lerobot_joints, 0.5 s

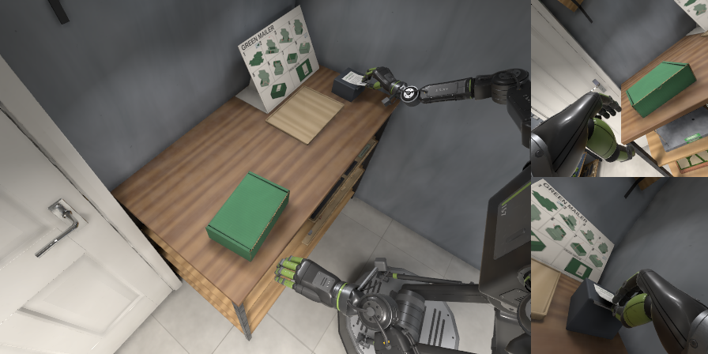R joints 57 75 -89 74 -36 -36 137, 568 -637 955, 63 -35 -70, 61 -35 72, 0, tips 16 38 123, 21 52 124, 4 55 125, -13 53 121, -28 53 109. L joints 27 76 -38 131 23 -51 61, 479 284 1016, 41 -3 -91, -91 10 -41, 70, tips 15 -5 124, 21 -89 126, 4 -89 125, -12 -90 121, -27 -89 109. Torso joints 467. Base. Camera 443 524 1770, 27 -51 -82, -88 -47 0
{"right_j1.pos": 57.2, "right_j2.pos": 75.2, "right_j3.pos": -88.7, "right_j4.pos": 74.3, "right_j5.pos": -36.5, "right_j6.pos": -36.1, "right_j7.pos": 136.8, "right_grip.pos": 0, "right_thumb_x.pos": 15.7, "right_thumb_y.pos": 38.3, "right_thumb_z.pos": 122.5, "right_index_x.pos": 20.9, "right_index_y.pos": 52.4, "right_index_z.pos": 124.1, "right_middle_x.pos": 3.8, "right_middle_y.pos": 54.6, "right_middle_z.pos": 124.8, "right_ring_x.pos": -12.6, "right_ring_y.pos": 52.8, "right_ring_z.pos": 120.9, "right_little_x.pos": -28.0, "right_little_y.pos": 52.8, "right_little_z.pos": 109.2, "left_j1.pos": 27.4, "left_j2.pos": 75.7, "left_j3.pos": -38.1, "left_j4.pos": 131.0, "left_j5.pos": 23.3, "left_j6.pos": -50.8, "left_j7.pos": 61.3, "left_grip.pos": 72, "left_thumb_x.pos": 15.1, "left_thumb_y.pos": -4.6, "left_thumb_z.pos": 124.2, "left_index_x.pos": 20.9, "left_index_y.pos": -89.3, "left_index_z.pos": 125.6, "left_middle_x.pos": 3.8, "left_middle_y.pos": -88.9, "left_middle_z.pos": 125.1, "left_ring_x.pos": -12.5, "left_ring_y.pos": -89.7, "left_ring_z.pos": 121.4, "left_little_x.pos": -27.2, "left_little_y.pos": -88.9, "left_little_z.pos": 108.9, "t1.pos": 466.8, "forward.pos": 0.0, "left.pos": 0.0, "turn_left.pos": 0.0}

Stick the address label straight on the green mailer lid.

{"right_j1.pos": 60.7, "right_j2.pos": 79.0, "right_j3.pos": -86.9, "right_j4.pos": 79.2, "right_j5.pos": -29.6, "right_j6.pos": -34.1, "right_j7.pos": 128.1, "right_grip.pos": 0, "right_thumb_x.pos": 15.6, "right_thumb_y.pos": 42.4, "right_thumb_z.pos": 121.8, "right_index_x.pos": 20.3, "right_index_y.pos": 49.0, "right_index_z.pos": 124.0, "right_middle_x.pos": 3.8, "right_middle_y.pos": 52.9, "right_middle_z.pos": 124.2, "right_ring_x.pos": -12.7, "right_ring_y.pos": 54.0, "right_ring_z.pos": 121.0, "right_little_x.pos": -27.9, "right_little_y.pos": 50.6, "right_little_z.pos": 109.2, "left_j1.pos": 27.4, "left_j2.pos": 75.8, "left_j3.pos": -38.0, "left_j4.pos": 131.0, "left_j5.pos": 23.3, "left_j6.pos": -50.8, "left_j7.pos": 61.3, "left_grip.pos": 72, "left_thumb_x.pos": 15.2, "left_thumb_y.pos": -5.2, "left_thumb_z.pos": 124.3, "left_index_x.pos": 20.9, "left_index_y.pos": -89.2, "left_index_z.pos": 125.6, "left_middle_x.pos": 3.8, "left_middle_y.pos": -89.1, "left_middle_z.pos": 125.2, "left_ring_x.pos": -12.4, "left_ring_y.pos": -89.9, "left_ring_z.pos": 121.4, "left_little_x.pos": -27.2, "left_little_y.pos": -88.8, "left_little_z.pos": 108.9, "t1.pos": 466.8, "forward.pos": 0.1, "left.pos": -0.2, "turn_left.pos": 0.0}
